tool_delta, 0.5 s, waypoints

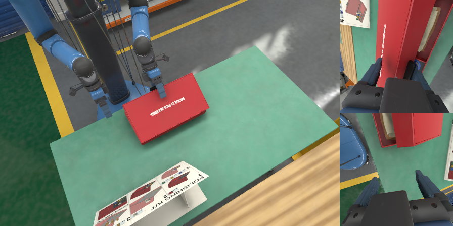R -321 881 517, 14 96 -26, 46 -29 -84, 94. L -78 880 594, 27 84 -48, -41 55 73, 70. Base. Camera 1843, -3 88 48, 100 4 0

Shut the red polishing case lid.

R500500500 L501560520513501500499 B500500500
